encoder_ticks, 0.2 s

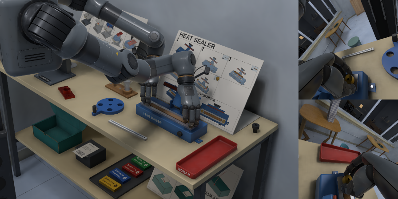R joints 50 -3 -41 35 11 -104 144, 593 -118 74, 0 0 -100, -28 -96 0, 21, tips 17 27 124, 25 64 125, 6 64 125, -13 40 66. L joints 55 41 -75 77 111 -65 -92, 509 100 74, 1 0 -100, 55 83 0, 22, tips 17 -27 123, 25 -66 125, 6 -66 125, -13 -40 67. Torso joints 777. Base. Camera -170 -1378 1001, 37 79 -50, 91 -41 2
2612,2011,1576,2441,2178,862,3685,21,17,27,124,25,64,125,6,64,125,-13,40,66,2679,2515,1199,2920,3307,1304,1004,22,17,-27,123,25,-66,125,6,-66,125,-13,-40,67,777,0,0,2048

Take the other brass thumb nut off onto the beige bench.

2610,2012,1576,2445,2177,861,3685,2,18,45,118,24,54,122,6,56,121,-13,40,63,2679,2515,1199,2922,3307,1304,1005,3,18,-41,120,24,-58,123,6,-57,122,-13,-40,65,777,0,0,2048
